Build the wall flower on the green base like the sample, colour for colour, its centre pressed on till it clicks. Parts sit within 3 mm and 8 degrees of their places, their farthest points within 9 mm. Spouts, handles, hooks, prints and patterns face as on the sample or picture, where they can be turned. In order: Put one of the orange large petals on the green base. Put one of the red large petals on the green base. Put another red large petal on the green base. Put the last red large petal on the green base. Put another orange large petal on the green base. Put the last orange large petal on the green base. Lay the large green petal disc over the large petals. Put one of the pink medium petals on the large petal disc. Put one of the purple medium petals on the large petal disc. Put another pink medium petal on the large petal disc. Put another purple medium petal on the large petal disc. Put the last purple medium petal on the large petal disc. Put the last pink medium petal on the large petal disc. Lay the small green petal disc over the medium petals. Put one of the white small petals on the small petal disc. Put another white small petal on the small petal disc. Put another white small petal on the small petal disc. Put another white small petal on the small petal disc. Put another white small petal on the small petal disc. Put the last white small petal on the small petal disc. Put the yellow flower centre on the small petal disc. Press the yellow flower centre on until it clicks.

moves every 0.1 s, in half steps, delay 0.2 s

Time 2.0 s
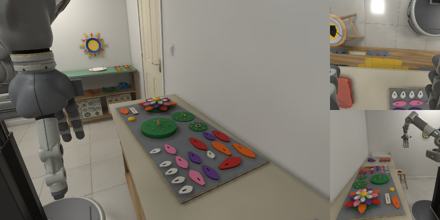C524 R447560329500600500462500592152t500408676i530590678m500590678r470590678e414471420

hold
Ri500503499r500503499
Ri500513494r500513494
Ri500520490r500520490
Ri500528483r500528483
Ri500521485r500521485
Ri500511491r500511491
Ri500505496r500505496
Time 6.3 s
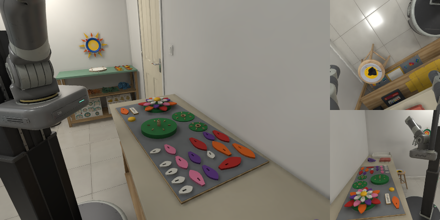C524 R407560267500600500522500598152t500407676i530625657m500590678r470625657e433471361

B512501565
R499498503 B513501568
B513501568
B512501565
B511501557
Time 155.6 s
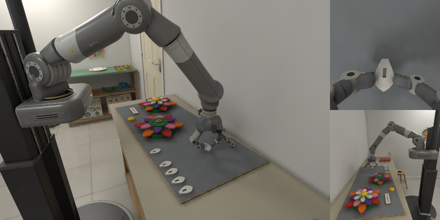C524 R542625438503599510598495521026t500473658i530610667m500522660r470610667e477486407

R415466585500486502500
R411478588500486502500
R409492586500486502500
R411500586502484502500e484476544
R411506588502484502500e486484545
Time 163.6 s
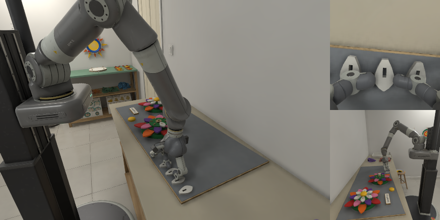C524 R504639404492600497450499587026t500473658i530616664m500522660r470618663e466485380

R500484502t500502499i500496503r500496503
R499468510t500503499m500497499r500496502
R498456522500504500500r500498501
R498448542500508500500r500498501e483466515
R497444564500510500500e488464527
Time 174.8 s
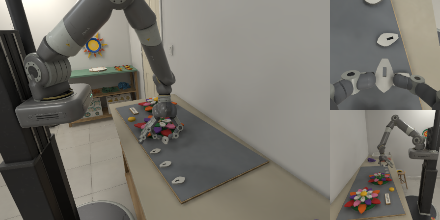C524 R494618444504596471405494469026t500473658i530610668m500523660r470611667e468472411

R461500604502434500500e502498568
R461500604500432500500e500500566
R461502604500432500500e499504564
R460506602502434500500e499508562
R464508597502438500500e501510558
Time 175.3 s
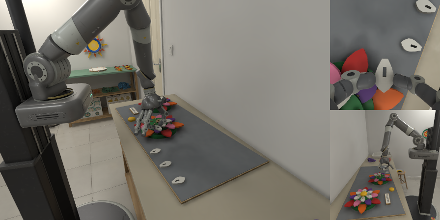C524 R483619473520596480444494417026t500473658i530610668m500523660r470611667e469472430

R467510589502442500500e501512554
R474512572502452500500e500512544
R480510554502464500500e501512532
R487508533502478500500
R494504519502488500500
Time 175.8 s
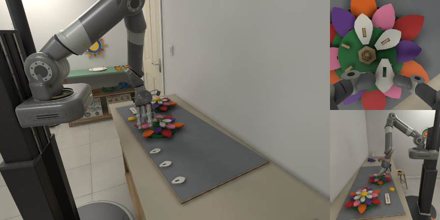C524 R476621494527596492488495401026t500473658i530610668m500523660r470611667e469475444

R499502508
hold
R500500498500500500500
hold
hold
hold
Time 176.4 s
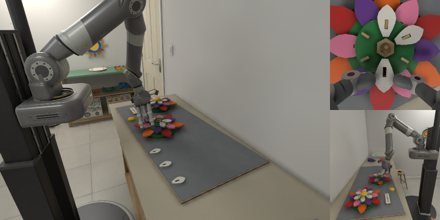C524 R475622498528596495496496400026t500473658i530610668m500523660r470611667e469476446

R498502500
R496504500
R496504500
R498504500
R500504500
R500506500
R500506498
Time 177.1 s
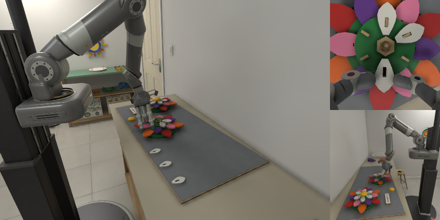C524 R474623498528596495496496400026t500473658i530610668m500523660r470611667e469477447

R500504496
R502502496
R502502498
R502504502
R500506502
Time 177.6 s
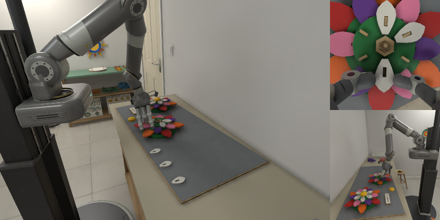C524 R474625498528596495496496400026t500473658i530610668m500523660r470611667e470477447

R500506500
R500504500
hold
hold
hold
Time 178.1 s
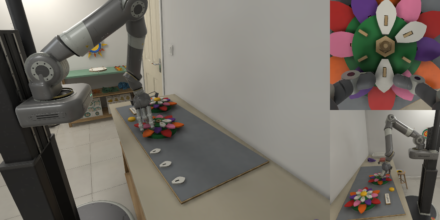C524 R474626498528596495496496400026t500473658i530610668m500523660r470611667e470478448

Rt500501500m500499500
Rt500499500m500501500
Rt500497500m500502500
Rt500496500m500504500
Rt500497500i500503498m500504500r500503498
Ri500508494m500503500r500508494
Ri500511492r500511492
R500498500i500510492r500509493
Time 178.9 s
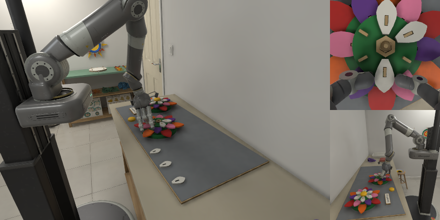C524 R474626498528596495496496400033t500470658i530613666m500527660r470614665e470478448

R500492500r500506495
R500488498i500503497
R501488492500506500500i500504496r500502498
R505490484500512502500
R511488469500522502500r500501499
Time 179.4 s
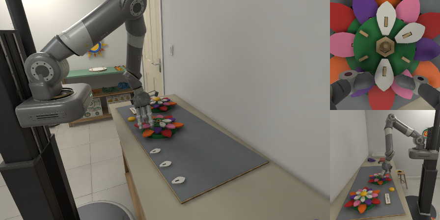C524 R474624497528596494495496400035t500470658i530621660m500527660r470623658e469476447

R516486452500534502500i500503497e503490460
R523484436500548504500e505490445
R528484423502556506500e503488438
R533488415502562504500i500503497e500488432
R532494409502566504500e500494430
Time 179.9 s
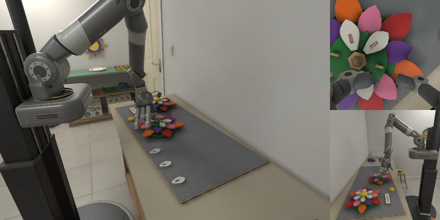C524 R480620480520597485453496412035t500470658i530620661m500527660r470624657e469473434

R532500407502568504500i500503497e502500430
R534506407502566504500i500503497
R534512407502566504500i500503497
R532514409504568504500i500503497
R532514409504566502500
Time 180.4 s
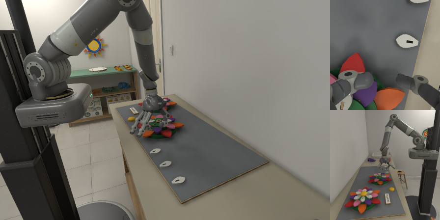C524 R488620457506598480412496452035t500470658i530617663m500527660r470624657e470473415

R534514405504566502500e493516422
R532516405504566500500e491518420
R532518405504568500500
R532518407506566499500
R532518407506566498500
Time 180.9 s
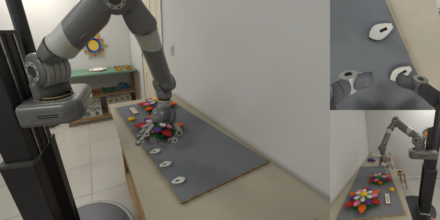C524 R497625431493599485401495515035t500470658i530616665m500527660r470624657e468477394

R532516405504566498500
R530516407504566498500
R529516411504564496500e479524440
R529516413502560496500e479524444
R524514428502550496500
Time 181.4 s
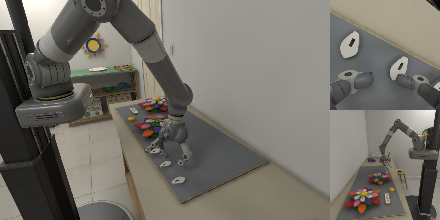C524 R506630403489599496434495575035t500470658i530616665m500527660r470624657e462483376

R519512444502540498500
R513510463500528498500
R506508477500516498500
R503506490500506498500
hold
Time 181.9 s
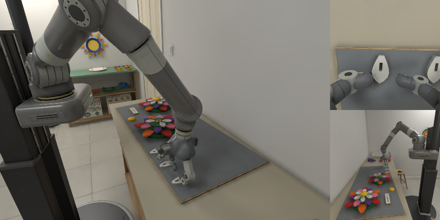C524 R510633392490599501458495591035t500470658i530616665m500527660r470624657e460487368

R500502500
hold
hold
hold
R500508500
R500518500
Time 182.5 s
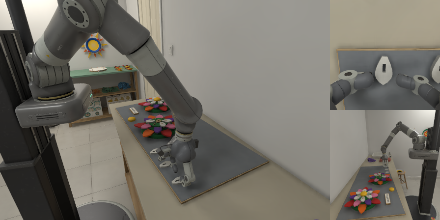C524 R510634392490600501459495591035t500470658i530616665m500527660r470624657e460488368

R500520500
R502516498
R502512498
R500510500t500505500i500509492m500496500
Rm500495500
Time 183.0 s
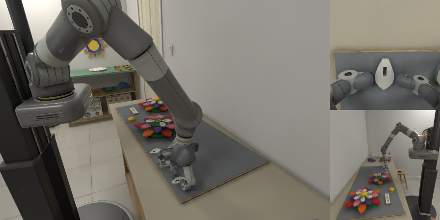C524 R510638391490600501459495591035t500470658i530616665m500527660r470624657e462491368

R500504500t500505500m500495500
Rt500503500m500495500
R500500500t500498500m500499500
Rt500500499i500502498m500497498r500497503
Ri500500499m500497498r500495504
Ri500499501m500496499r500493506
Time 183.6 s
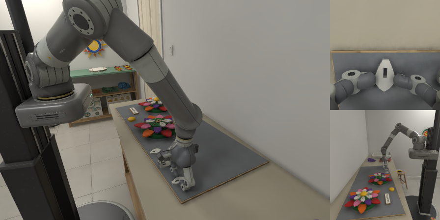C524 R510639391490600501459495591026t500473658i530620661m500523660r470624657e462491368

Ri500499500r500493506
R500498500r500494505
R500494500t500502500i500501499m500497499r500493505
R498486502i500502498r500496503
R497476508
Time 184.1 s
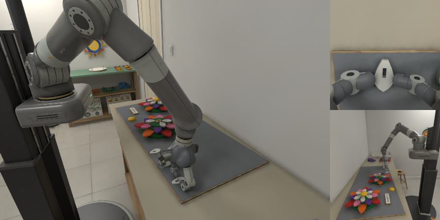C524 R510639391490600501459495591026t500473658i530614666m500522660r470615665e462491368

R498466518500498500500t500502499r500498501
R495458539500494500500
R493452559500492500500
R489448579498488502500
R486448596498486502500e504462544
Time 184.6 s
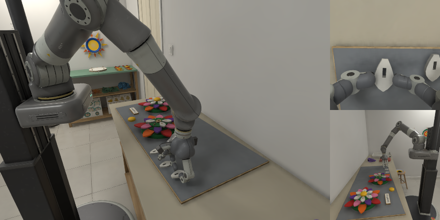C524 R509628399491600500455496589026t500473658i530611668m500522660r470610668e460483372

R483452612500482500500e506468548
R482456620500482500500
R482464624500482502500
R482472624500482502500
R482484622500482502500
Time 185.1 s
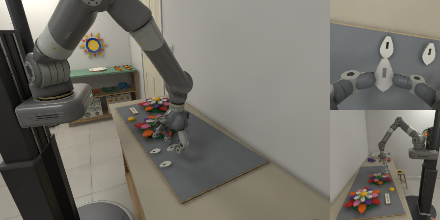C524 R505616430490600498441496581026t500473658i530611668m500522660r470610668e462473388

R482492622500480500500e529508562
R482498624500480500500
R482500624502482500500
R480500622502482500500
R482500622500482500500
